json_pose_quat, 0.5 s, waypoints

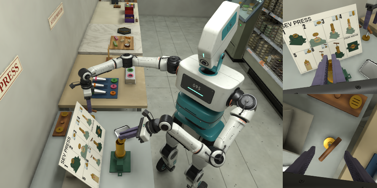R 515 -537 127, 0 0 -100, -44 -90 0, 85. L 564 -124 242, 49 -65 -58, -80 -60 0, 11. Base. Camera 999 428 1103, -55 -54 -63, -73 68 5
{"right": {"position": [0.515, -0.537, 0.127], "rotation": [0.000, -0.974, 0.225, -0.001], "gripper": 0.085}, "left": {"position": [0.564, -0.124, 0.242], "rotation": [0.204, 0.793, -0.399, 0.412], "gripper": 0.011}, "base": [0.000, 0.000, 0.000]}

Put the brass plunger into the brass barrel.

{"left": {"position": [0.570, -0.130, 0.239], "rotation": [0.204, 0.792, -0.399, 0.415], "gripper": 0.008}}
